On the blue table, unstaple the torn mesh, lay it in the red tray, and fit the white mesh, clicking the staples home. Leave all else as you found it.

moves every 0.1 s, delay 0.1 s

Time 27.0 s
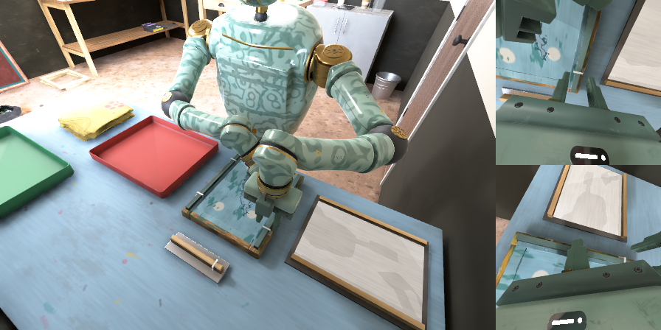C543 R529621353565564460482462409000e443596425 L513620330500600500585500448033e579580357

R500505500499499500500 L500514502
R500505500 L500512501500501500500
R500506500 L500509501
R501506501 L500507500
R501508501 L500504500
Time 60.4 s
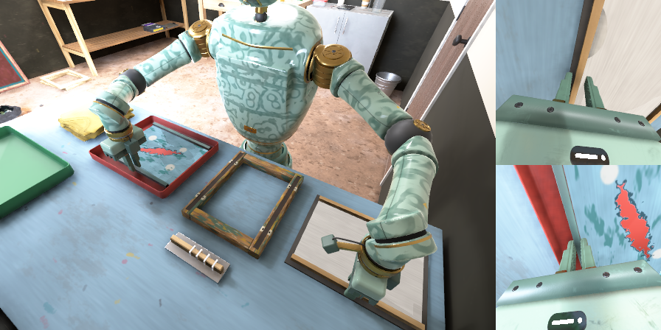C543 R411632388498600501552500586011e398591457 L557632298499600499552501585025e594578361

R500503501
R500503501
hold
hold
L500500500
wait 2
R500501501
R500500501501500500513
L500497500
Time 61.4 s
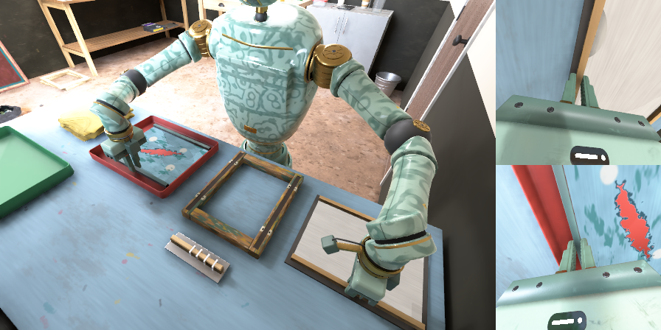C543 R411632388499600501552500586016e398592457 L557632298499600500552501585011e594578361

R500498500500500501500 L500493501
R500493500 L500487501
R500487501 L500483501
R500478501 L500480501
R501472500501501499476 L500480501500499500500
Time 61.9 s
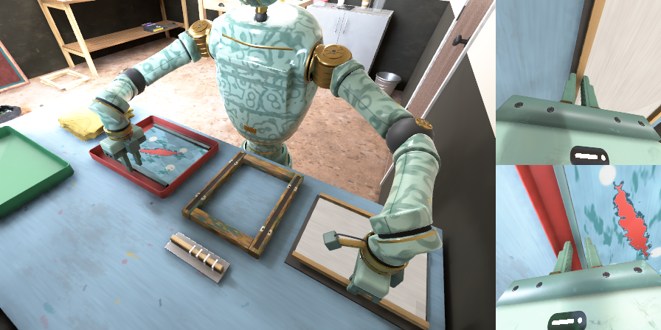C543 R411629388498600501552500586024e397588456 L557627298499600499552501585011e595575360

R505478501503507497500 L496484504500494500500
R509488503507513494500 L491490507501487500500
R515493504511521491500e504485488 L485494513501480500500
R521493504515528488500 L481495518501474500500
R525492505517532486500 L479495524500470500500
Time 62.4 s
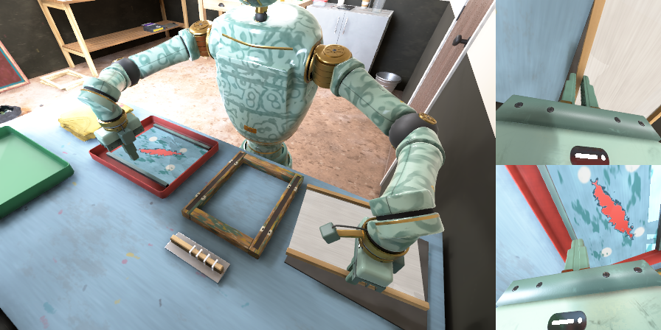C543 R415621389507599510566487574000e397580453 L553621301499600500536501593011e595573360

R525492505517533485500 L478496528501468500500
R526491504517533485500 L478497532501468500500
R527491503518534484500 L478497535501467500500
R526491501518534484500 L477498539501467500500
R525492501518534485500 L476500543501467501500
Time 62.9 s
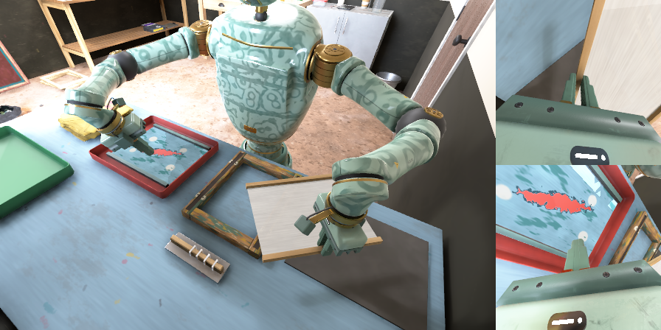C543 R430616391549583524585448508000e397574450 L541619318500600499472501596011e599570362

R525493500518533485500 L475501546501468501500
R525493500518534484500 L473502549502468500500
R524494499517534484500e490521524 L473503546502471500500
R523494498517534485500e491527528 L476504542501475500500
R522494497518534485500 L482503532501482501500
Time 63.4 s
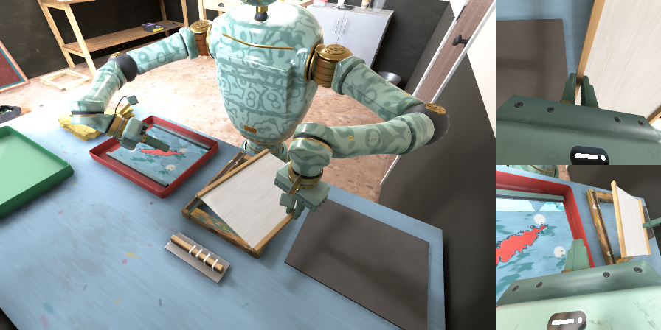C543 R443613390581559506551436442000e393582460 L527621342500600500424500565011e597568361

R522495497518534484500 L487503522501488501500
R521496497517534485500 L493502511500494500500
R520497497517534485500 L498500504500498500500
R518497497515531486500 L500499501
R515498498513526488500
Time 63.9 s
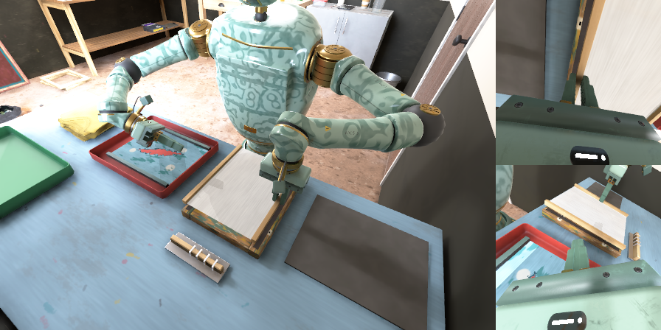C543 R455611388587539469487457411000e389588477 L523622349499600500415499553011e595568360

R510500499509519492500
R507501500506513495500
R503500500503507497500
hold
hold
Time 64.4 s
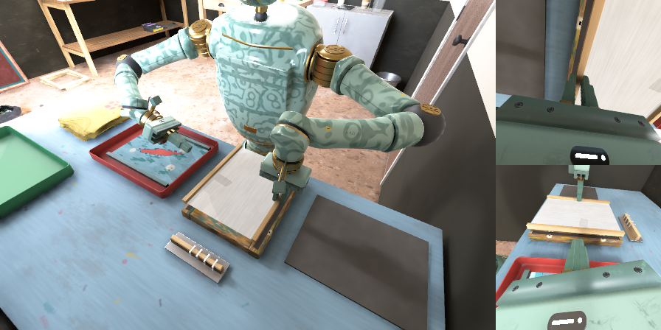C543 R459611387580534451459471413000e388588481 L523622349499600500415499553011e595568360

hold
hold
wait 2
L501502498497499502500
L502505496495499503500
L501506496496500503500
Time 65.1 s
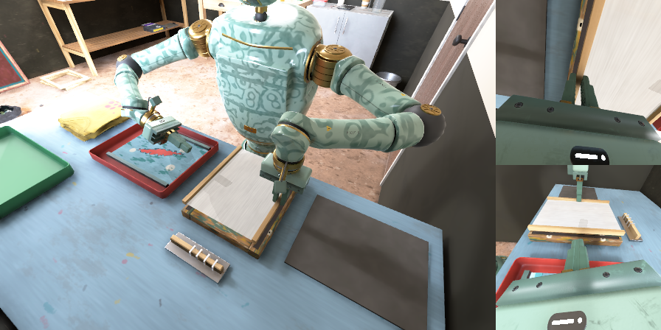C543 R458611387580534451459471413000e388588481 L523623349497600497415499552011e596569360

L501506497497500502500
L501504499
L502502500
L502501500
L502501499
